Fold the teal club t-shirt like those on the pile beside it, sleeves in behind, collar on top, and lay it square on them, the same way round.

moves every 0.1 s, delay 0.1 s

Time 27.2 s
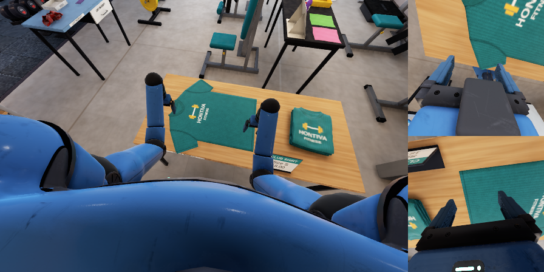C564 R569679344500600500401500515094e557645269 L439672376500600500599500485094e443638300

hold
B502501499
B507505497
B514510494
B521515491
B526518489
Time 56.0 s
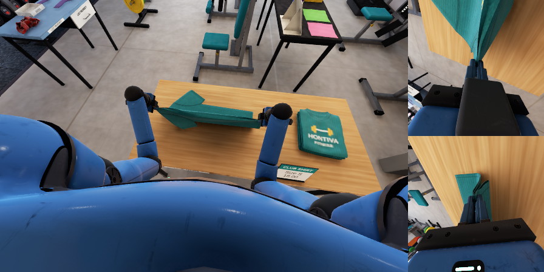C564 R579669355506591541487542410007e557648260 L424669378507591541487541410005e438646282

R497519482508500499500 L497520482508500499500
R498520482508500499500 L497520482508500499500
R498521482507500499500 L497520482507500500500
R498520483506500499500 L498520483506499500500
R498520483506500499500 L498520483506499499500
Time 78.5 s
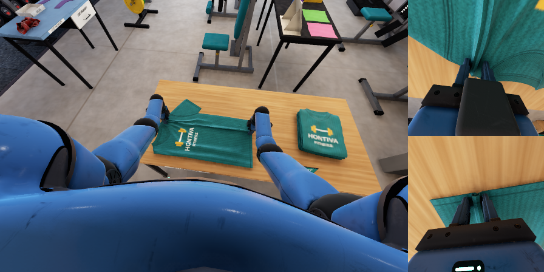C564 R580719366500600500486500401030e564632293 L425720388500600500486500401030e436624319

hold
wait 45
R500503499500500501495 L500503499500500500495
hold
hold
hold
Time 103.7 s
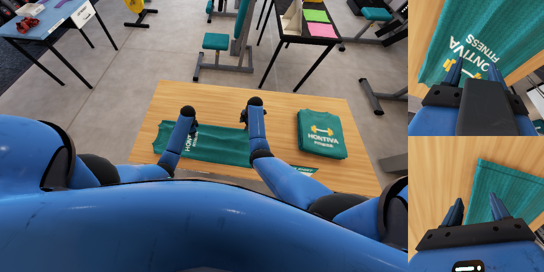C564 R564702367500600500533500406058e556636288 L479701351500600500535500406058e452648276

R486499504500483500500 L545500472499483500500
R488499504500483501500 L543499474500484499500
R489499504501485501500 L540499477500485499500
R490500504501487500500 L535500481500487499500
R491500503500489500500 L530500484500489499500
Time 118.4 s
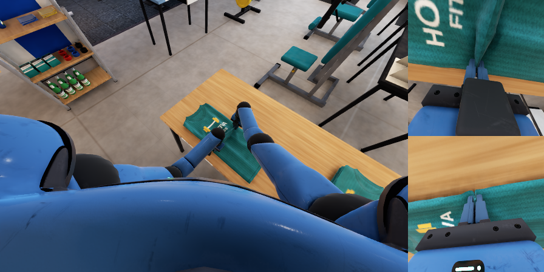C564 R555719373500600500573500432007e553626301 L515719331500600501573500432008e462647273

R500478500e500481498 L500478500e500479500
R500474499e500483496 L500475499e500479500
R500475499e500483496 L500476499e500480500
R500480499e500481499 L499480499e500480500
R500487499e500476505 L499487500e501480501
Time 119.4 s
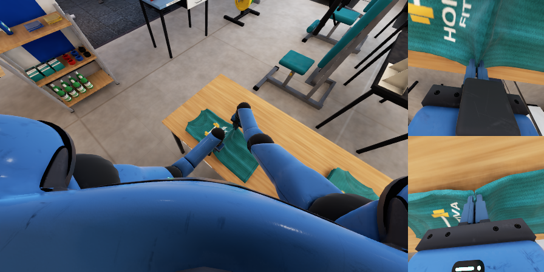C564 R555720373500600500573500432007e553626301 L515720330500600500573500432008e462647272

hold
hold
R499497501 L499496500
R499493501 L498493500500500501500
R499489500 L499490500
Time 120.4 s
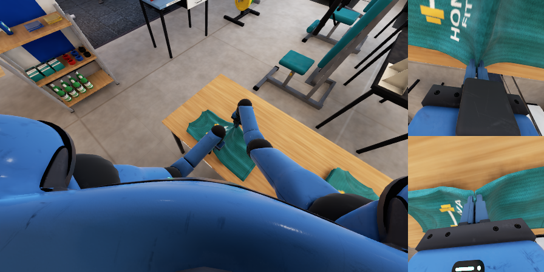C564 R554713373500600500573500432007e553630296 L515713330500600500573500432008e461647272

R500475501501500501500 L499476500501500500500
R500475500 L500474500503500499500
R500474500502500502500 L500473501505500499500
R500474500503500504500 L500474501506500499500
R500474500504500504500 L500475500507500499500
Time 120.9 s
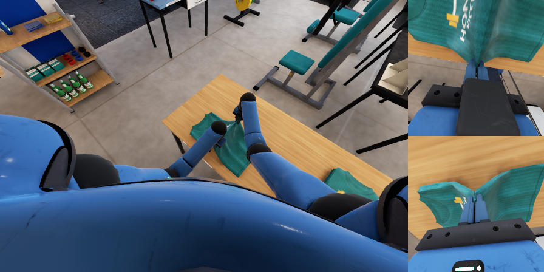C564 R554698373498600502573503432007e553633292 L515698331501600504573503432008e460648270

R499474501504500504500 L501474501507500499500
R499475501503500504500 L501474501507501499500
R499474501503500504500 L500474502507501499500
R499474501503500504500 L500474501507500499500
R499474500503500504500 L500474501507500499500
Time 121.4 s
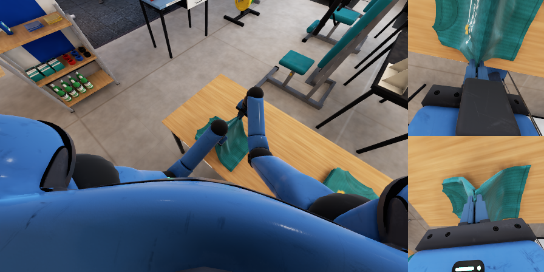C564 R554684374491599509573513432007e555635289 L515684331503598517573510432008e458648268

R499474500503500503500 L500474501507501499500
R499474500503500503500 L500474501507501499500
R500474501504500504500 L501474501507501498500
R500474501504500504500 L501473501507501499500
R499474500503500504500 L500473501507501499500
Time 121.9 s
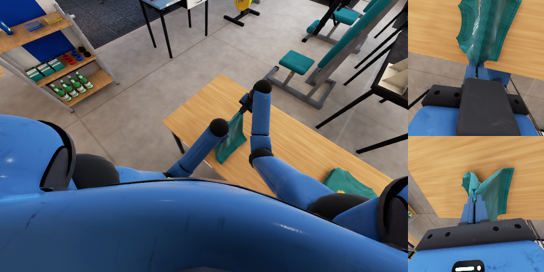C564 R554670374484597516571522434007e556635289 L515670332506595530572516433008e458649266

R499474500503500504500 L500474501507501499500
R499475501503500504500 L500475501506501499500
R499476501503500504500 L501476501506501499500
R499478500503500503500 L501478501506501499500
R500481500503500503500 L500481501505501499500
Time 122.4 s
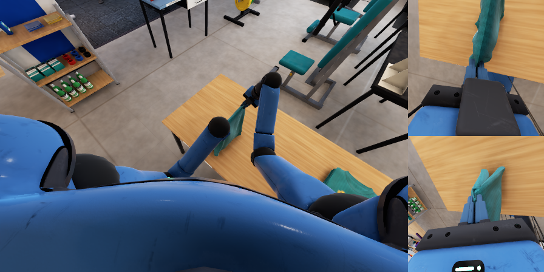C564 R553656374477595522569531435007e558634290 L515656333509591541571523434007e460648267

R500483500 L500483501505501499500
R500486500501500502500 L500486500504501500500
R499489500502500502500 L500489500503501500500
R499491500 L500491500502501500500
R500495500 L500495500
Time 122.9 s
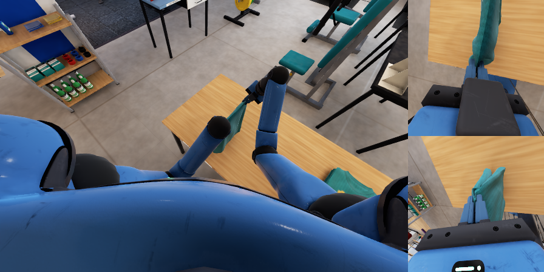C564 R553648374473593525568537437007e559633291 L515647333511587548570527434007e461648267

L500498500501500500500
hold
hold
hold
hold
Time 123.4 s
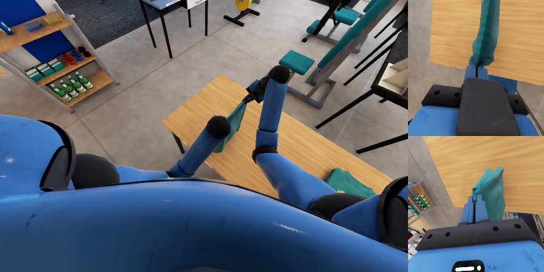C564 R553647374473593525568537437007e559633292 L516646333511586549570528435007e461648267

hold
hold
hold
hold
hold
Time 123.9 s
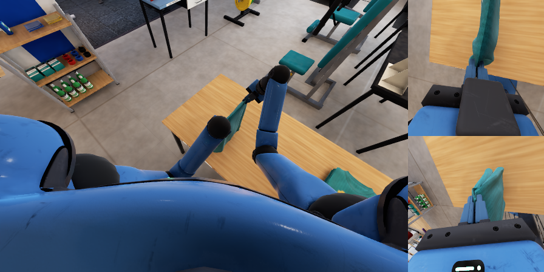C564 R553647375473593526568537437007e559633292 L516646333511587549570528435007e461648268

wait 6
R500498502501501501500 L499498503500501500500
R501497504 L498497506501502500500
R501496505501502501500 L497497509501503501500
R501495506501503502500 L497496510501503501500
R501495507502504502500 L496495512501503501500
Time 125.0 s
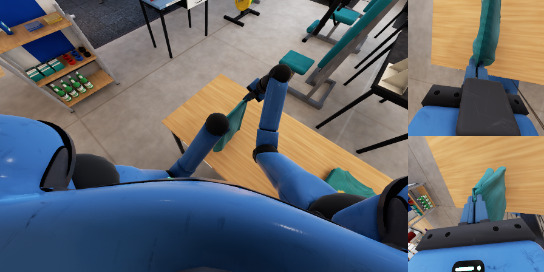C564 R553645376472592527566539436007e560632292 L515645336512586549568529432007e462648269

R501495508502505502500 L496494514501504501500
R501494509502505502500 L495493516500505502500
R502492510502505502500 L494493518500505502500
R502492512503506502500 L494492520501506502500
R502492513503507502500 L494492522501506503500
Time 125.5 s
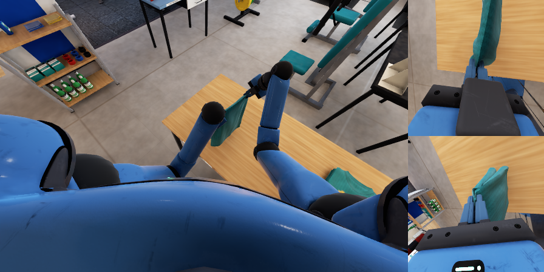C564 R554642382472590533558544431007e560631294 L512642345514587548561531427007e464646274

R502491513503507503500 L494491524501506503500
R502489514504508503500 L493491525501507503500
R502489515504508502500 L493490526501507503500
R502490515504508502500 L492489528501507504500
R501490515503509502500 L492489529501507504500
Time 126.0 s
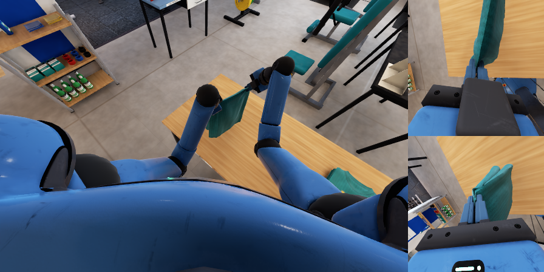C564 R556637390474586543546550427007e561629297 L508637359515587547550535420007e466643284

R501489514502509501500 L493490528501507504500
R502489514502508501500 L494490528501507504500
R502490513501508501500 L493490528501507504500
R502489514500509500500 L494489529501507504500
R501489514500509500500 L494489529502507504500
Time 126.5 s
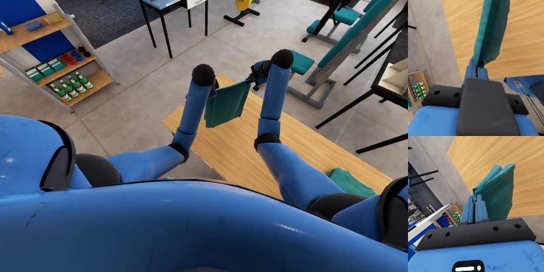C564 R557632397479585549533553422007e560625301 L505632375514588546536539415007e468637296

R500490513500508500500 L494490529502507504500
R500490513500508500500 L494490529501507505500
R500489513501509500500 L495489529501507505500
R500490512501509500500 L495489529502506504500
R500489513500508500500 L495489529503506504500
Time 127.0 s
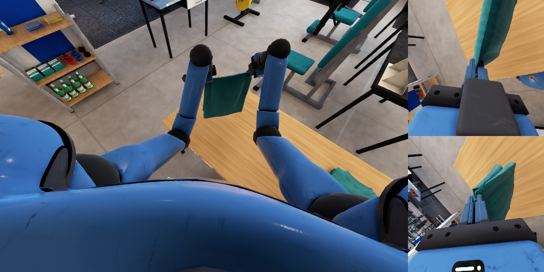C564 R557626405488585552519553418007e558620307 L502627391513588546521543412007e470629308

R500489513500508500500 L495489529502506505500
R499489513500508500500 L495489529502506505500
R499491512500508500500 L496490529502506504500
R499493512500508500500 L496493529503506504500
R498496511501508500500 L497496527503506505500
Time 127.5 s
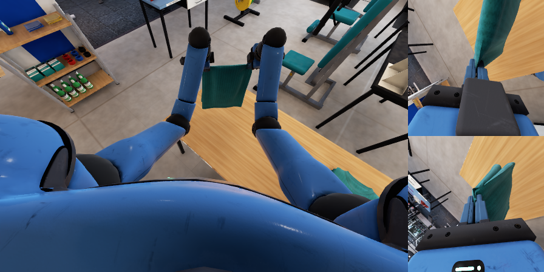C564 R557621412496585553507553415006e556613312 L499622408511587547507547412007e470619319

R498498510501508500500 L497498525503505504500
R499499510500507500500 L497499524502505504500
R498499509500506500500 L498499522502505504500
R498500508500506500500 L499499520503504503500
R499499507500505500500 L499499517502503502500
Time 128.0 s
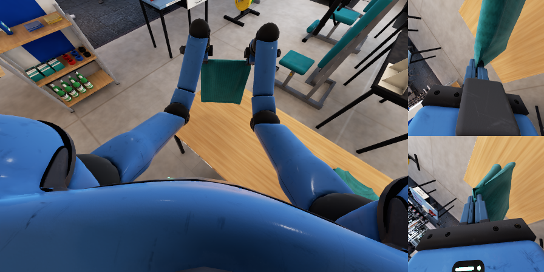C564 R556621418502585553496553415006e553608316 L498621421509586549496550413007e470610326

R499499506500505500500 L498499515502503502500
R498499506501504500500 L499498514502503502500
R498499505501503500500 L499499511502502502500
R499499503500503500500 L499498509502502502500
R499499502500503500500 L499499507
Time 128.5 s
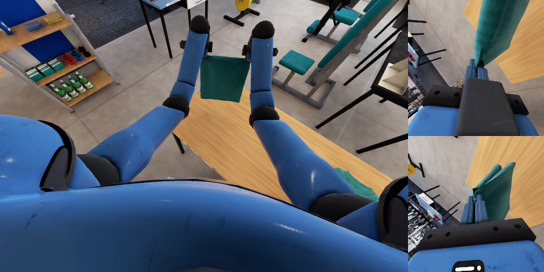C564 R555621422507585553489553416006e551605318 L497621430508585552489553416007e470605330

L500499504
R500499500
hold
hold
hold
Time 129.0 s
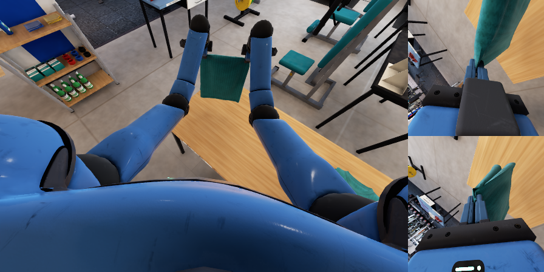C564 R555621422508585553487553416006e551604318 L497621431508585552488553416007e470603331

hold
L500499500500501501500
hold
R500498499
hold
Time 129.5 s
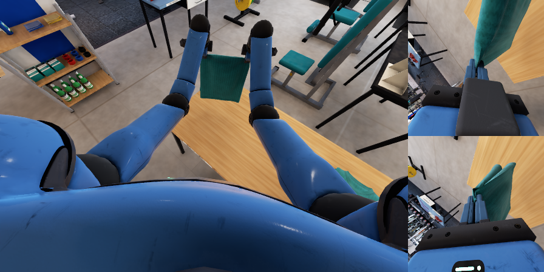C564 R555621422508585553487553416006e551604318 L497621432507585552487553416007e470603331

hold
hold
hold
hold
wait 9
B500498498
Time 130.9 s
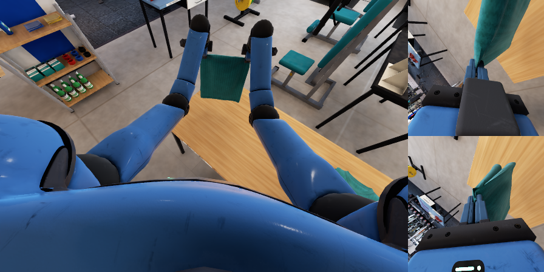C564 R555621422508585553487553416006e551604318 L497621432507585552487553416007e470603331

B499493494
B497487489
L503499498500500500500 B495481485
R505499498 B493475480
R505499497500500501500 B491469475
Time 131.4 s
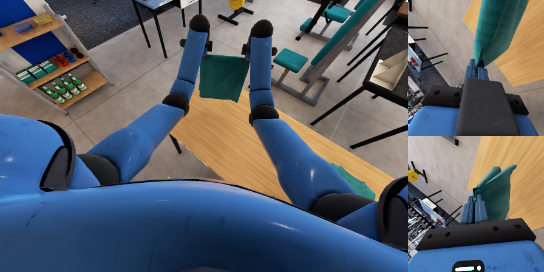C564 R555621422508585553488553416006e550604318 L498621431508585552487553416007e469603331

B490464471
R502498498 B489461468
B488457465
B487453462
B486450459
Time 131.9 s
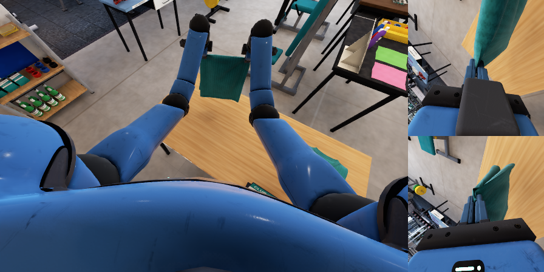C564 R555621422508585552487553416006e548603320 L497621431508585552487553416007e466603331

B485448457
B484446455
B484445454
B484443453
B484443454
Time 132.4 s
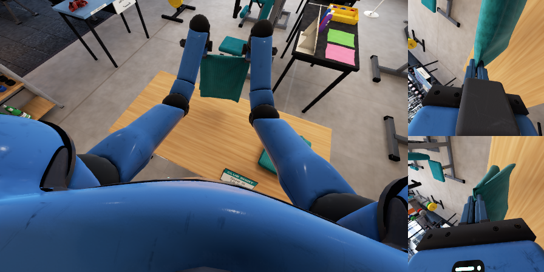C564 R555621422508585552487553416006e551603318 L497621431508585552487553416007e470603330

B483444454
B484446455
B485448456
B486450458
B486453461
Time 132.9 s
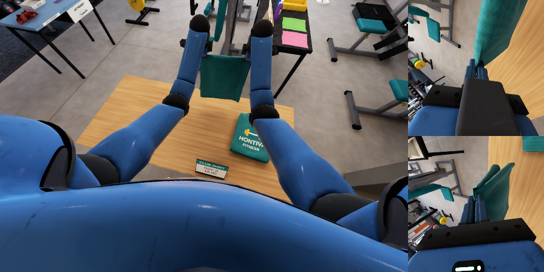C564 R555621422508585552487553416006e550603318 L497621431507585552487553416007e469603331

B488456464
R498499499 B489460468
B491464471
B492469475
B493475479
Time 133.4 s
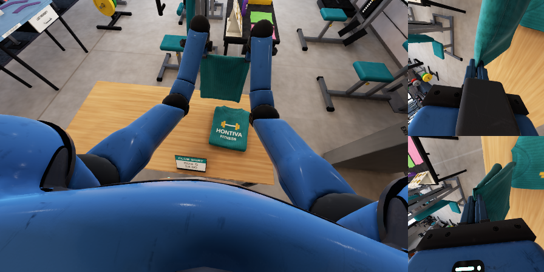C564 R554621423507585553487553416006e547603320 L497621432507585552487553416007e466603331

B494481483
B497486488
B498491493
hold
hold
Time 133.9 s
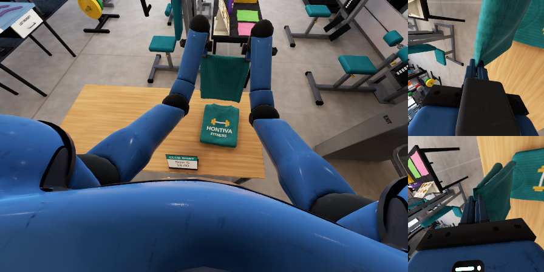C564 R554621423507585553487553416006e550603319 L497621432507585552487553416007e469603331

hold
hold
hold
hold
hold
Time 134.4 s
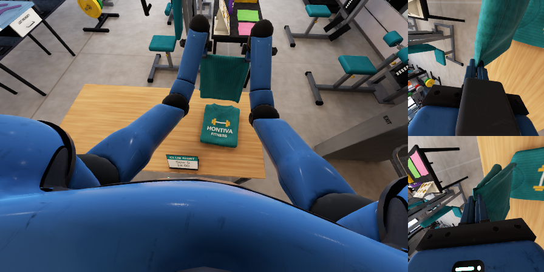C564 R555621422508585552487553416006e551603318 L497621431508585552487553416007e470603331

hold
hold
hold
hold
hold
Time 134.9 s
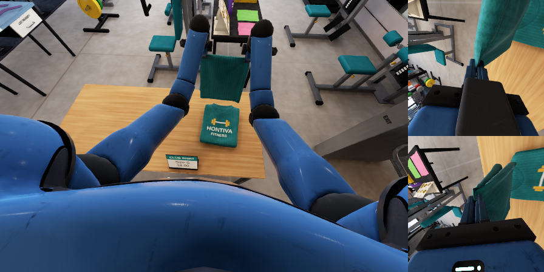C564 R555621422508585553487553416006e551603318 L497621431508585552487553416007e470603331

hold
hold
hold
hold
hold
hold
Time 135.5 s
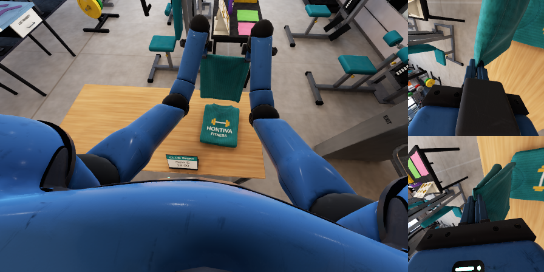C564 R555621422508585553487553416006e551603318 L497621431508585552487553416007e470603331

hold
hold
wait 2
R502501501 L502500501
R505503503500501500500 L504502503500501500500
R507504504 L506503505
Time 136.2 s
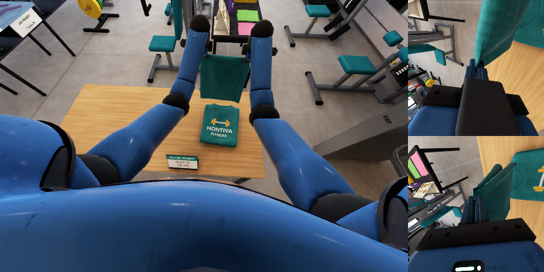C564 R555621423508585552487553416006e551603319 L498621432508585552487553416007e470602331

R508505504 L507504505501501500500
R508506505501501500500 L509505506
R509507505 L509507506
R509508505 L510507506501501500500
R509509506501500500500 L510510506
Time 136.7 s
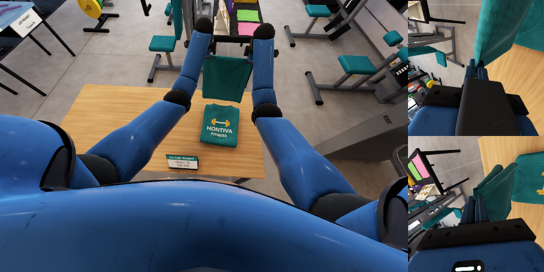C564 R560625426509584553486554417006e553602319 L502625435508585553486553417007e472599332

R509511505 L509511505
R509513504 L508512505501500500500
R507514503 L507514503
R506515501501501500500 L506516501
R504519499 L504519499
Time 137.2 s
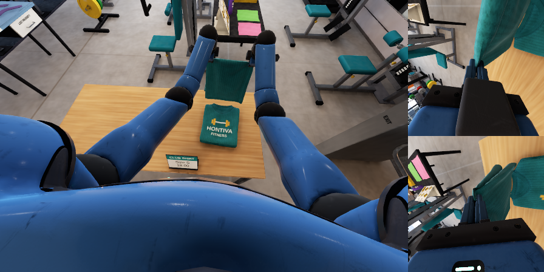C564 R564632428509584553486554417006e555601319 L507632438509584554486554417007e474596333

R503522498 L503522498
R502522496 L502522497
R500521495 L500521495
R498519491501500500500 L499519490501501499500
R497517485 L498517485
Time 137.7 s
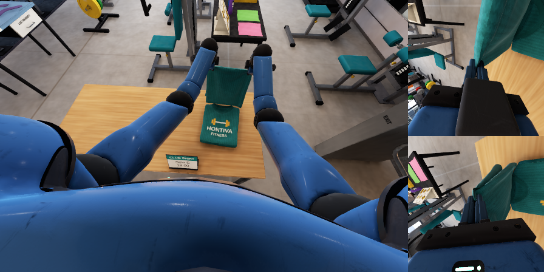C564 R565644427509584554486555417006e556606317 L508644437509584554486554417007e474600331

R497516482501500500500 L497516483502500500500
R497515482502500500500 L496515482
R497515482 L497515482501500500500
R497516483501500500500 L497515483501500500500
R497516484501500500500 L497516484501500500500
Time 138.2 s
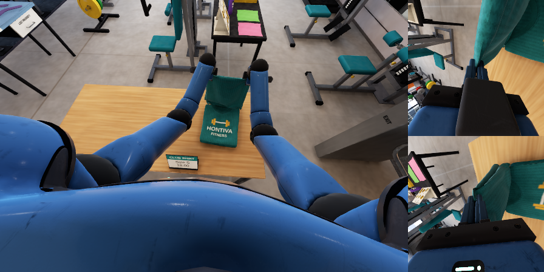C564 R564652419509582556486557419006e555619308 L506652429509583556486556419007e472614322

R497515483501500500500 L497516483502500500500
R497514483501500499500 L497514483
R497514482501500499500 L497514482
R497514482502500500500 L497514482501501500500
R497514482 L497514482502501500500
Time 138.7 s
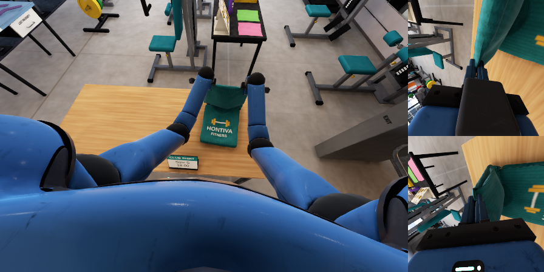C564 R562662409510581558487559420006e554629297 L505662418509581557486558420007e469625313

R497514482501500500500 L497514482502500500500
R497514482501500500500 L497514482
R497515482501501500500 L497515482501500500500
R497514482501501500500 L497514482
R497514482501500500500 L497514482501500499500
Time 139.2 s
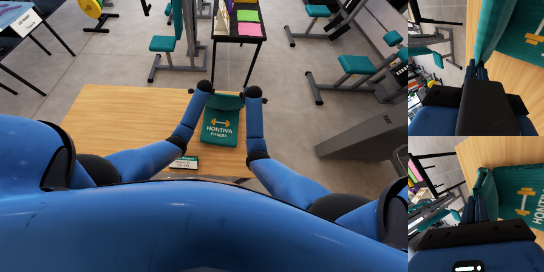C564 R561670399510580559486560421006e553637286 L503670409510580560486560421007e466634302

R497514482501500500500 L497514482
R496514482501500500500 L497514481501500500500
R496514482 L497514482
R497515482 L497515482
R498515482 L497515482
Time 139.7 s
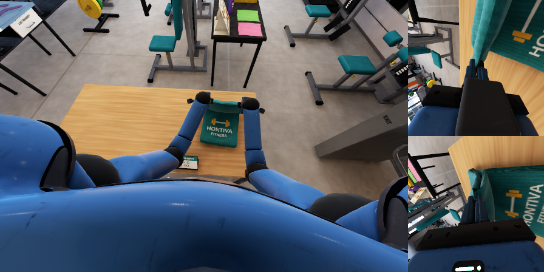C564 R559678389510579561487561422006e552643275 L501678399510579561487561422007e462641292

R498515482 L497515482
R497515482 L497515483
R497515482 L497515483
R497515483 L497515482
R497515483 L497515482
